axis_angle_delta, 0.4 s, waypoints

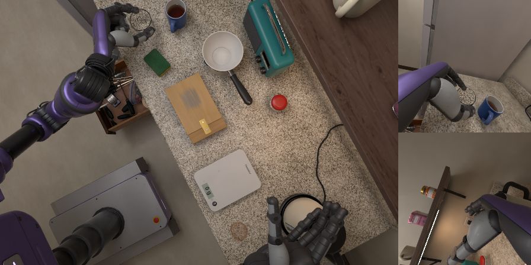R 899 -117 347, 63 76 17, 77 -59 -23, 168, tips 26 -18 216, 37 182 218, 7 183 219, -22 184 213, -49 181 180. L 748 675 96, 82 14 -56, 17 -99 0, 45, tips 25 -31 218, 26 -125 219, 12 -79 109, -18 -75 98, -39 -73 89. Camera 725 160 1074, 2 5 -100, 89 -46 0

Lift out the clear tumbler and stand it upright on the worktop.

right position: 0.0 0.0 0.0; rotation: 0.04 -0.02 -1.00 0.1
left position: -0.1 0.0 -1.4; rotation: -0.10 0.73 0.67 0.6; gripper: 3.0; thumb: 0.3 -3.0 -0.6; index: 0.4 2.9 -0.7; middle: 0.0 0.1 0.1; ring: 0.0 -0.1 0.0; little: 0.1 0.1 0.0
